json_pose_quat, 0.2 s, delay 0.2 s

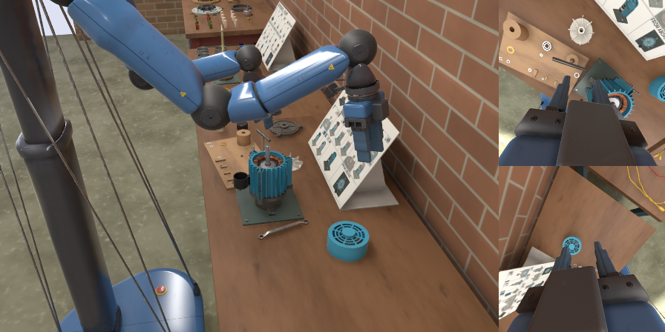R 652 -333 383, 17 -19 -97, -74 -67 0, 46. L 494 136 229, 20 10 -97, 49 -87 0, 44. Base. Camera 284 -1138 906, 11 83 -55, 99 -14 -2
{"right": {"position": [0.652, -0.333, 0.383], "rotation": [0.055, 0.906, -0.402, 0.119], "gripper": 0.046}, "left": {"position": [0.494, 0.136, 0.229], "rotation": [0.026, -0.962, -0.250, -0.110], "gripper": 0.044}, "base": [0.000, 0.000, 0.000]}

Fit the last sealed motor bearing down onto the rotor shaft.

{"right": {"position": [0.652, -0.333, 0.382]}, "left": {"position": [0.512, 0.219, 0.191], "rotation": [0.022, -0.937, -0.342, -0.065]}}
